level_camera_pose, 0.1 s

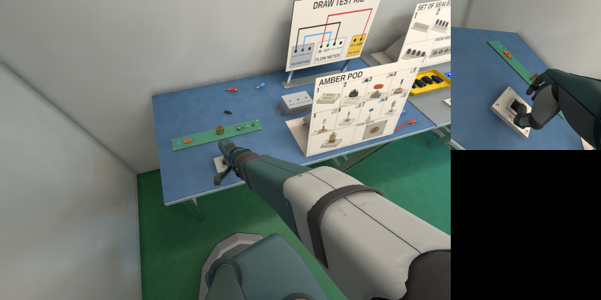R 1 589 299, -3 99 11, -35 -11 93, 16, tips 17 25 106, 17 69 108, 6 43 74. Base. Head 64 60. Camera 625, 0 87 49, 100 0 0
R500647325497599511465489593016t500500500i500500500m500500500 B500500500 E500500

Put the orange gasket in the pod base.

R496646328496600509465490593017 E499500
